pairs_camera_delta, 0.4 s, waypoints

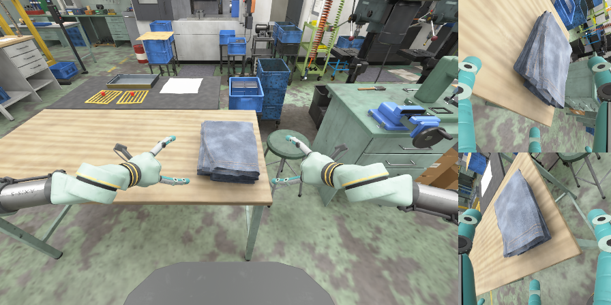R 206 35 587, -28 -11 95, 19 97 17, 142, tips 0 -82 147, 71 41 147, -71 41 147. L -196 35 588, 28 -11 95, 20 -97 -17, 142, tips 0 82 147, 71 -41 147, -71 -41 147. Base. Head 0 43. Camera 643, 0 -73 -68

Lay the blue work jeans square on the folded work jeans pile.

done
